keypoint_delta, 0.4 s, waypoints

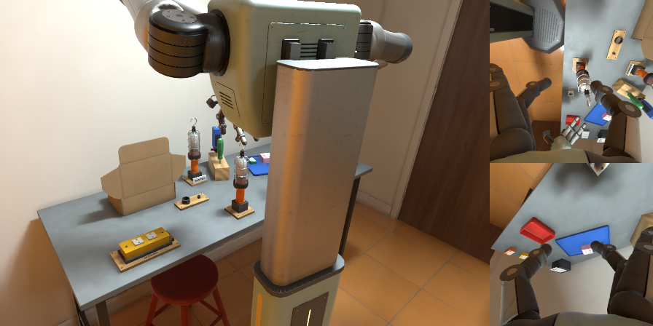R 256 543 1282, -3 91 42, -100 0 -6, 59, tips 0 -40 145, 23 100 132, 0 37 146, -23 102 129. L -30 382 1020, 0 100 0, -65 0 76, 59, tips 0 39 145, 23 -99 132, 0 -38 146, -23 -103 129. Camera 1518, 2 43 90, 100 -5 0

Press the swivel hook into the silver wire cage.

R501500501504501499495501499t500500500i500504497m500500500r500500500 L499499496497501501503501494t500500500i500496496m500501500r500499500
